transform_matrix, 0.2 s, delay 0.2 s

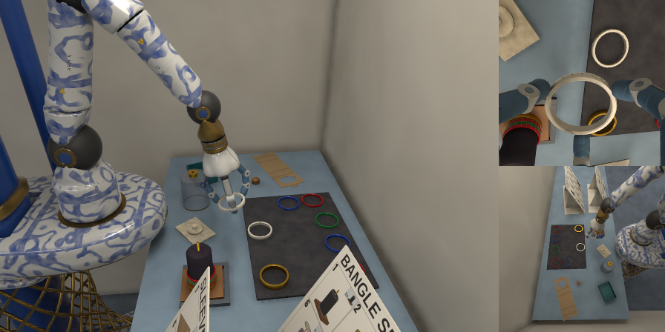R 405 -11 152, 20 0 -98, 90 -40 18, 66, tips 0 -42 146, 34 20 146, -36 20 147. Base. Camera 395 -754 673, 7 86 -50, 100 -9 -2
matrix: 0.393 0.899 0.195 0.405 0.916 -0.401 0.004 -0.011 0.082 0.177 -0.981 0.152; gripper: 0.066; thumb: 0.000 -0.042 0.146; index: 0.034 0.020 0.146; middle: -0.036 0.020 0.147
base: 0.000 0.000 0.000

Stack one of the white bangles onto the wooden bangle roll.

matrix: 0.383 0.923 0.038 0.352 0.924 -0.383 -0.009 -0.104 0.006 0.038 -0.999 0.170; gripper: 0.051; thumb: 0.000 -0.038 0.146; index: 0.030 0.017 0.146; middle: -0.031 0.018 0.146
